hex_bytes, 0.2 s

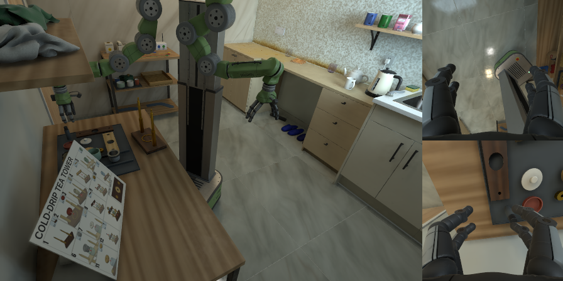R -746 671 1126, 0 100 0, 37 0 -93, 68, tips 18 -42 147, 18 42 147, -18 42 147, -18 -42 147. L 299 554 1035, 0 100 0, -97 0 -26, 126, tips 18 74 147, 18 -74 147, -18 -74 147, -18 74 147. Base. Camera 791, 4 57 82, 100 -7 0

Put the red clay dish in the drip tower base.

8038047FD8008008007538008008008008008008008008008008008008037FD8028008008000008008008008008008008008008008008008008BC857918
